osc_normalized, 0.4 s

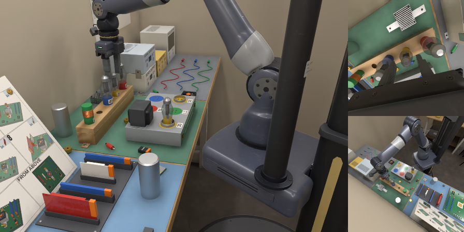R 589 170 151, 1 1 -100, 39 -92 0, 51. Base. Camera -297 705 517, 64 -60 -48, -69 -72 -2

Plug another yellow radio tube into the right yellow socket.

[0.000, -0.002, -0.206, -0.007, 0.001, 0.004, 0.08, 0.000, 0.000, 0.000]
